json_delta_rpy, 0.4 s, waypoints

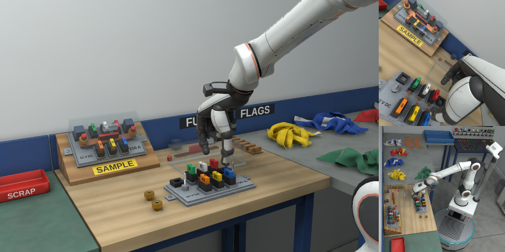R 366 -417 83, -2 -3 -100, 59 -81 1, 45, tips 21 21 177, 21 113 178, 9 62 105, -14 57 94, -31 56 85. Base. Camera 310 536 415, 13 -96 -26, -99 -12 -2

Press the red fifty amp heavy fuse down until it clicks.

{"arm": {"position": {"x": 30.2, "y": -39.4, "z": 15.9}, "rotation": {"roll": -8.3, "pitch": -5.8, "yaw": 0.8}, "grip": 0.34, "thumb": {"thumb_x": 0.0, "thumb_y": -1.0, "thumb_z": 0.0}, "index": {"index_x": 0.0, "index_y": 0.7, "index_z": 0.0}, "middle": {"middle_x": 0.0, "middle_y": 0.0, "middle_z": 0.1}, "ring": {"ring_x": 0.0, "ring_y": 0.1, "ring_z": 0.2}, "little": {"little_x": 0.1, "little_y": 0.2, "little_z": -0.7}}, "base": {"forward": 0.0, "left": -0.1, "turn_left": 0.0}}
